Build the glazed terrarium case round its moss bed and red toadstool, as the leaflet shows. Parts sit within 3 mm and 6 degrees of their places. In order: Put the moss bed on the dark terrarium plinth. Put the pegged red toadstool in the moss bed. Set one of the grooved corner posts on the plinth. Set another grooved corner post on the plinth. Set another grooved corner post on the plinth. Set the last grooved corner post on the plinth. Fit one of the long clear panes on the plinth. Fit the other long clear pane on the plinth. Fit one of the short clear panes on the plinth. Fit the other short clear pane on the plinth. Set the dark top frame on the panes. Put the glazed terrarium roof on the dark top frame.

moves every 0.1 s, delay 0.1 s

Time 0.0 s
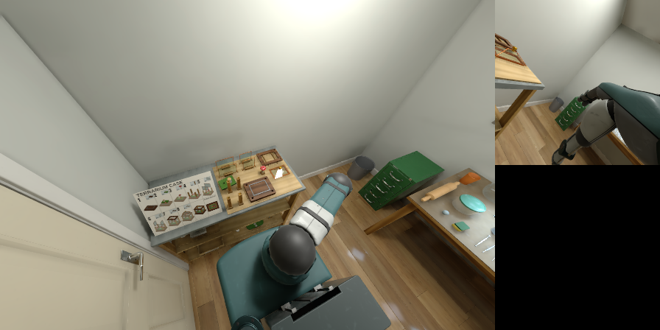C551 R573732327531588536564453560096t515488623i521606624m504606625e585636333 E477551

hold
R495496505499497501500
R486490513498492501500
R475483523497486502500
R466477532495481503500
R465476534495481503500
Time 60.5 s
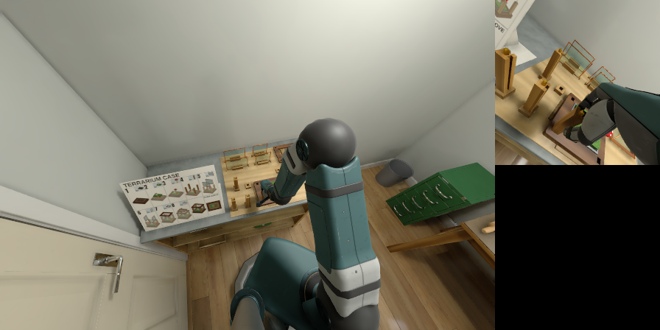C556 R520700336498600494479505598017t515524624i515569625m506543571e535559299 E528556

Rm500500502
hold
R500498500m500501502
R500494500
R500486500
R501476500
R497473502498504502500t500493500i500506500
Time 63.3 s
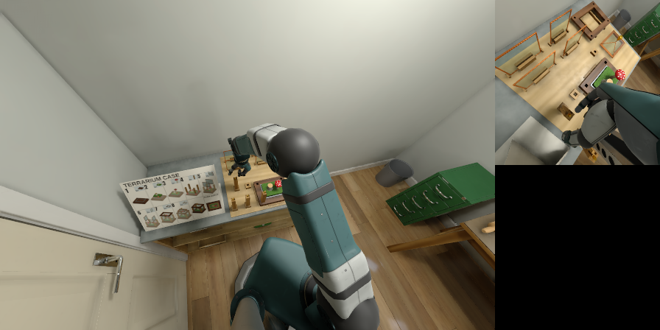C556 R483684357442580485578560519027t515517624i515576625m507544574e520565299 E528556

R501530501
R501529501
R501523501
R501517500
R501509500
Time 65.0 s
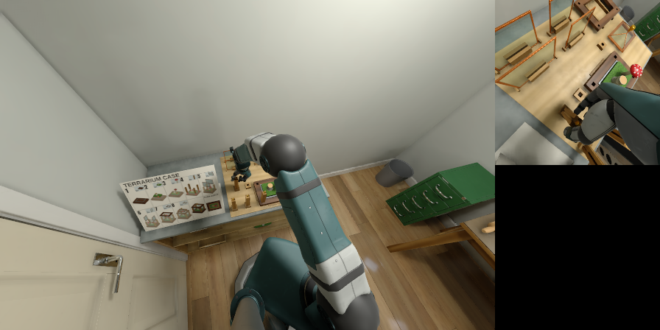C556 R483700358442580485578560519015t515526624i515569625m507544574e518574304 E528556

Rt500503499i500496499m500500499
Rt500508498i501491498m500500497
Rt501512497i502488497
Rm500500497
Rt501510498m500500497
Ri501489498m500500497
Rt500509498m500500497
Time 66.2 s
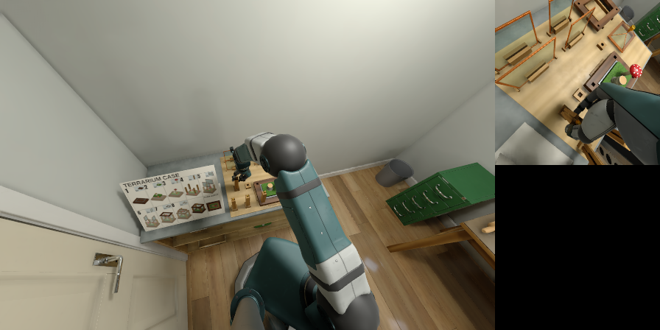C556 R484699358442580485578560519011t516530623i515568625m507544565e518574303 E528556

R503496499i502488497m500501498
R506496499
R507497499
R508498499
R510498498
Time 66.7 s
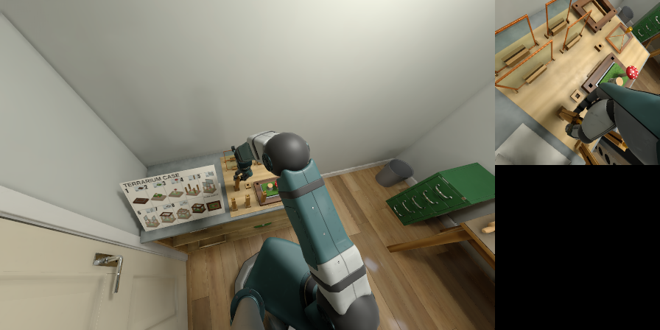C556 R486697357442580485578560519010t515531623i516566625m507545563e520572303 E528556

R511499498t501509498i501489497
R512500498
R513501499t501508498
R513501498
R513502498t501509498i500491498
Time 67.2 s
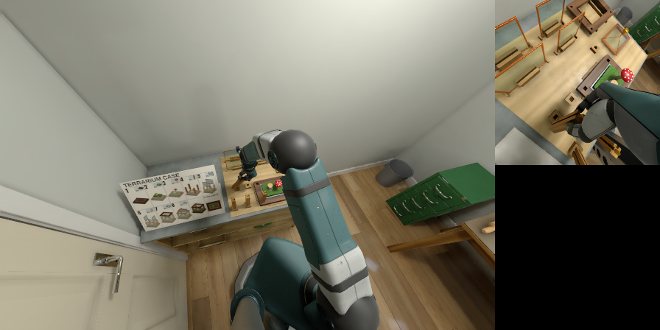C556 R492698357442580485578560519006t515532623i516563624m507545563e523570303 E528556

R512503498
R512505498
R513506498t502510497i502490497
R512501499
R507489499
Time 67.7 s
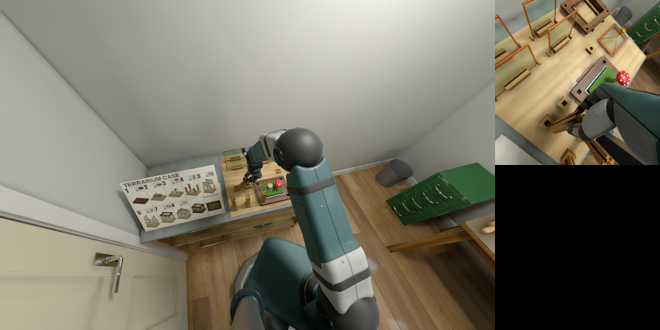C556 R499700356442580485578560519006t516533623i515563625m507545563e527569304 E528556

R511480498503494501500
R523476496507483502500
R536475494511472501500
R542474493514465499500
R545475492515462496500
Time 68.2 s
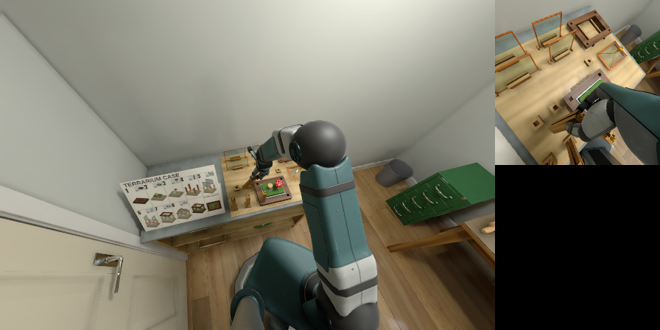C556 R511689354446581478567557548006t516533623i516563624m507545563e536557297 E528556

R545475491515462492500
R544475491516462489500
R543475491516463487500
R543476491515464484500
R542477490514465481500
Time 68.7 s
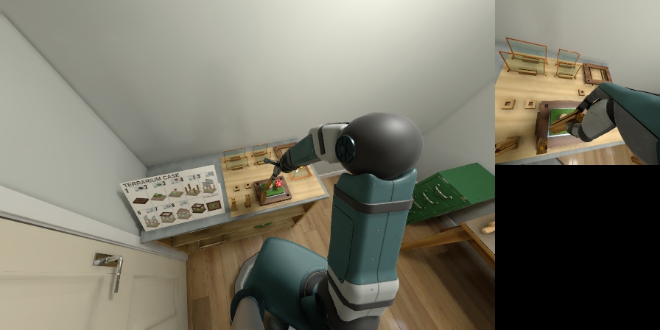C556 R538675349483596479518524595006t516533623i516563624m507545563e548544283 E528556

R541479490514467479500
R540484490513469477500
R532500491509476481500
R518523495505487488500
R508539499502495495500
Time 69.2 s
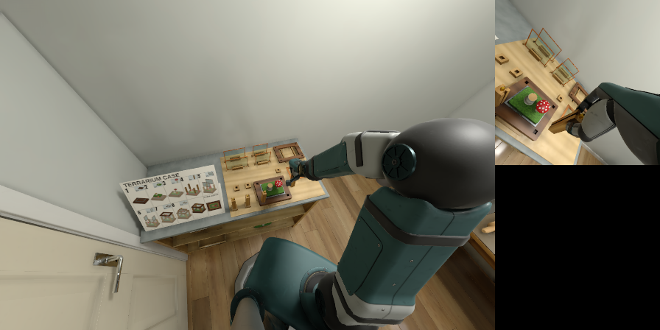C556 R555670345521598499477506597006t516533623i516563624m507545563e553540279 E528556

R503543501
R501538500
R500529499t500509498i501489497
R500519499
R500508500
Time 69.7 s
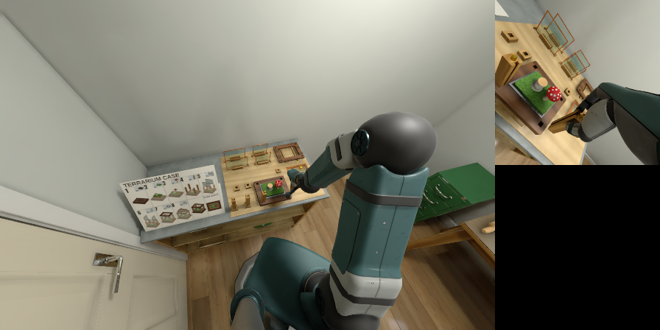C556 R557690345523597500475506597006t516532624i515562625m507545563e554552294 E528556

hold
hold
hold
hold
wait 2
R496502500498507506500
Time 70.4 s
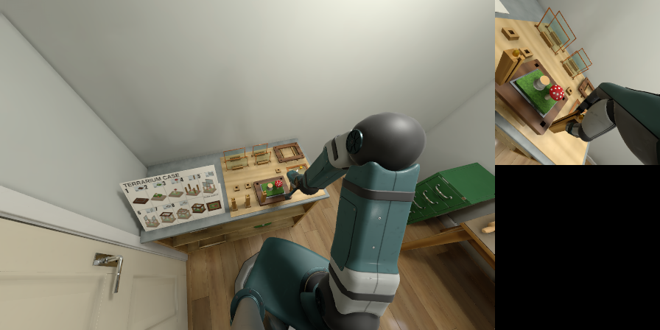C556 R557690345523597500475506597006t516532624i515562625m507545563e554552294 E528556

R492503501496514510500
R494503501496510508500
R498503500
R500503499
R500503500
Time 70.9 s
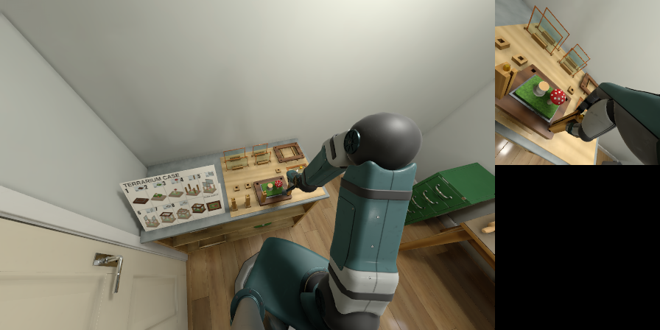C556 R554692345513599493487509599006t516532624i515562625m507545563e554553295 E528556

R500503500
R500503500
R500504500
R501504500
R503505500500501500500
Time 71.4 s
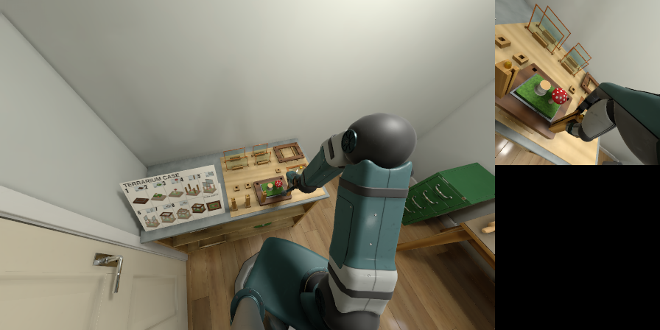C556 R554694345513599493487509599006t515532624i515562625m507545563e554554297 E528556

R505506499500502500500
R505508499
R505507500500501500500t502511497
R503505500
hold
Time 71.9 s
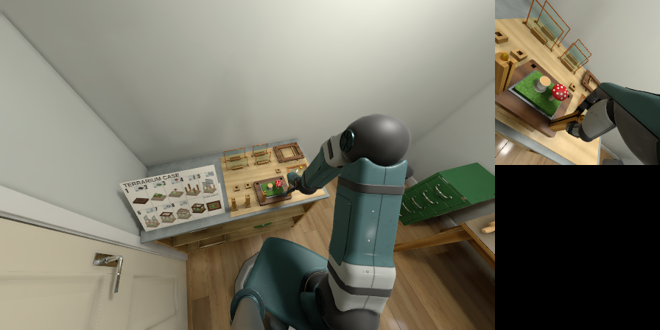C556 R556697345512599493489509599006t514532624i515562624m507545563e555557299 E528556

hold
R501500500
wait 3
Rt502506499i501495499
Rt499500500i500499500
Rt500498500i500502500
Rt500496500i500504500
Rt501493500i500506500m500500502
Ri500507500m500500504
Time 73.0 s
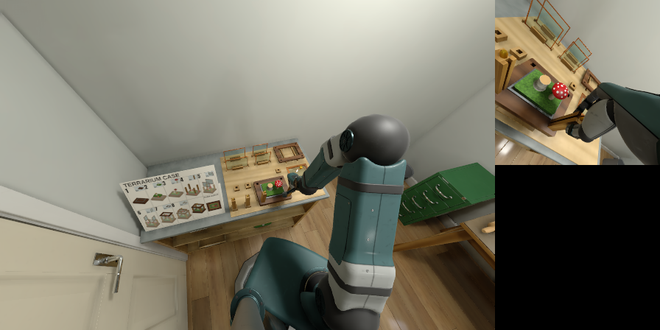C556 R556697345512599493489509599012t514528624i516566625m507545563e555557299 E528556

Ri500503500m500500506
Rm500500506
Rm500500506
Rm499499505
hold
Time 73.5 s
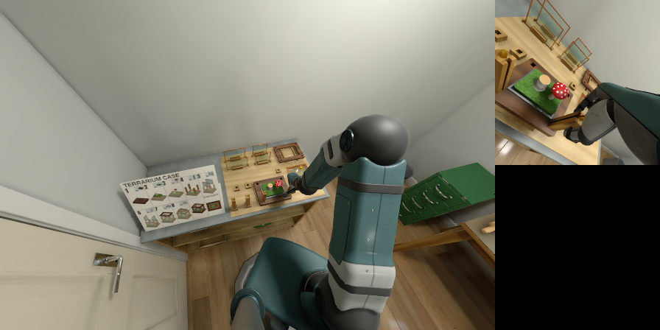C556 R556697345513599493489509599018t515524624i516569625m507544571e555557299 E528556

Ri499500501
Rm500500501
R500498500
R500493500
R500484499m500500501
R500474499
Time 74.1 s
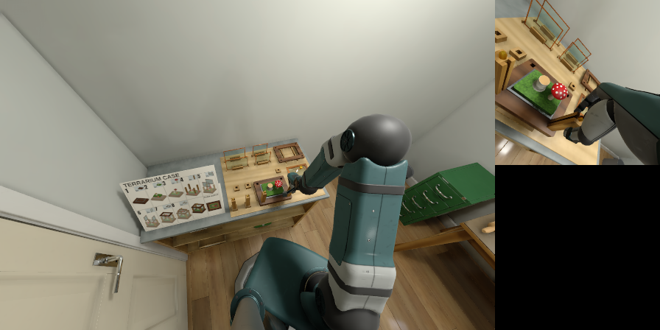C556 R556694345512599493489508599018t515524624i515570626m506543574e555554296 E528556

R497470499499497499500t500494500i500506500
R490471498498490496500
R480479496496480492500
R471491494494470487500
R465498492493463485500
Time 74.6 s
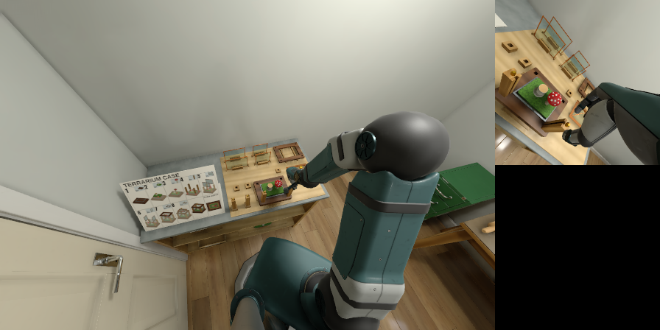C556 R551682344523597493470514594026t515518624i515576626m506543574e550545286 E528556

R463500492494461485500
R463500491495461486500
R464500490495461486500
R464500489495461487500
R464500489495460487500
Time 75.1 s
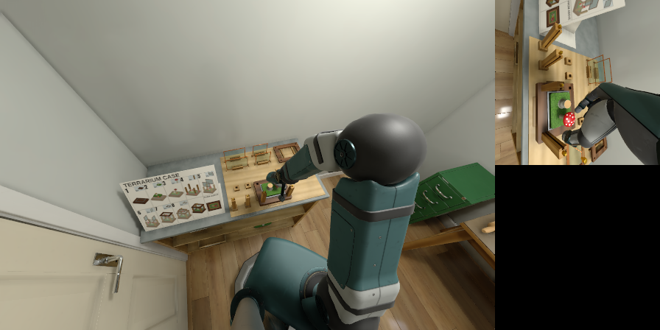C556 R534682339548587510422537551027t515518624i515576626m506543574e540545284 E528556

R464500489496460488500
R465501489496460489500
R465501489496460489500
R466500489497460490500
R467500488497459490500
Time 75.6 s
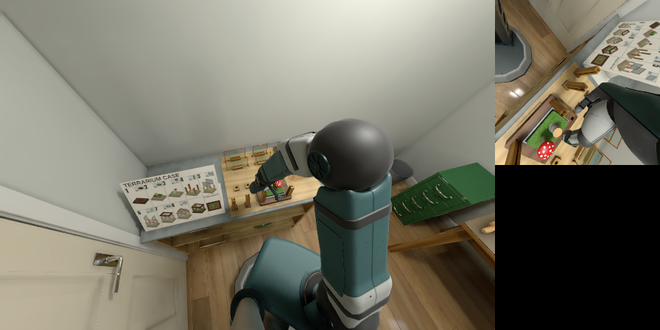C556 R516681335547578541419557485027t515518624i515576626m506543574e530546282 E528556

R467499489497459490500
R467499489496459491500
R467499490496459492500
R467499490496459492500
R467499491496459493500
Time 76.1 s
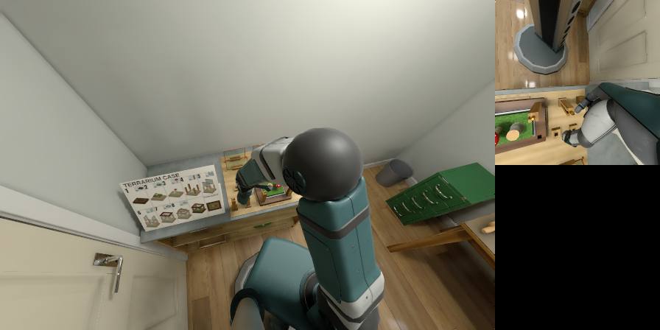C556 R497681330519575563463565433027t515518624i515576626m506543574e521548279 E528556

R468499492496461494500
R471499493496464495500
R478503495496472496500
R487509497498483498500
R494511499499493499500
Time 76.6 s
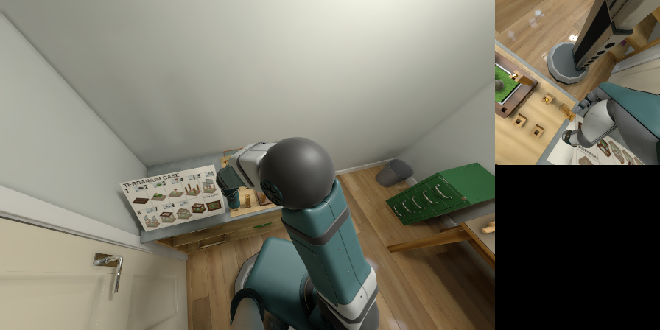C556 R481682327486579559518561422027t515518624i515576626m506543574e514551279 E528556

hold
hold
hold
hold
hold
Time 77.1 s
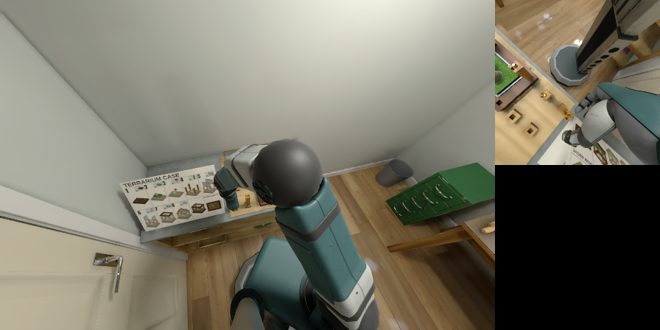C556 R481684326486580558519560422027t515518624i515576626m506543574e513552280 E528556

R501511500500499500500
R501522500
R501529500
R501529500
R501524500
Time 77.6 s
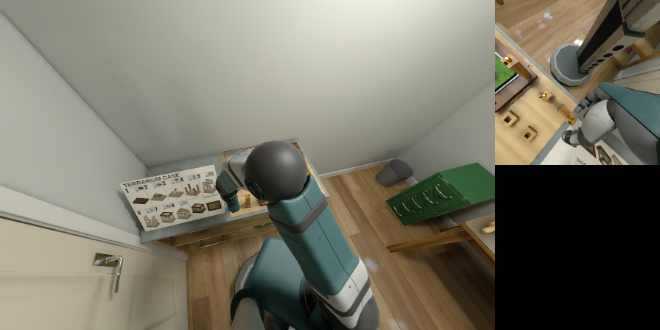C556 R481696326485580558520560423027t515518624i515576626m506543574e509559285 E528556

R501516500
R500508500
R500502500
hold
Rt500506500i500493500
hold
